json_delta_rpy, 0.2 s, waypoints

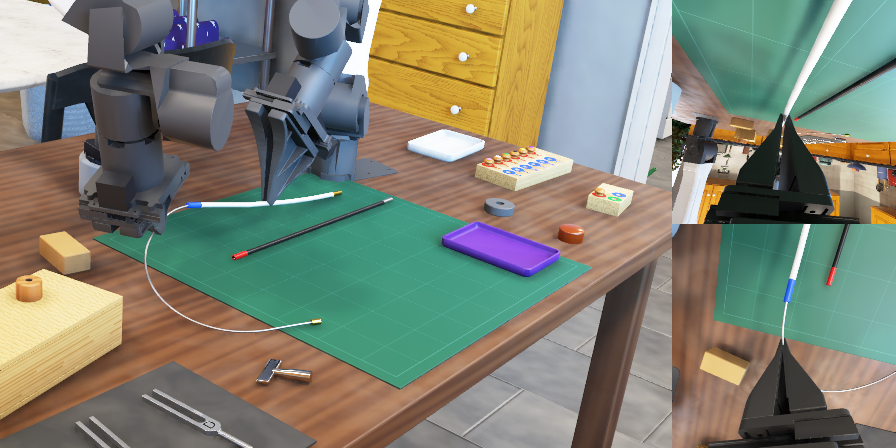R 222 -75 51, -16 23 -96, 80 60 1, 0. L 174 104 38, 20 -65 -73, 95 30 -1, 5. Camera 1035 -569 445, -69 62 -37, 64 76 10

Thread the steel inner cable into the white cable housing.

{"right": {"position": {"x": -8.3, "y": 23.2, "z": 3.3}, "rotation": {"roll": -1.1, "pitch": -0.9, "yaw": -5.6}}, "left": {"position": {"x": -0.3, "y": -0.2, "z": 0.0}, "grip": 0.00}}
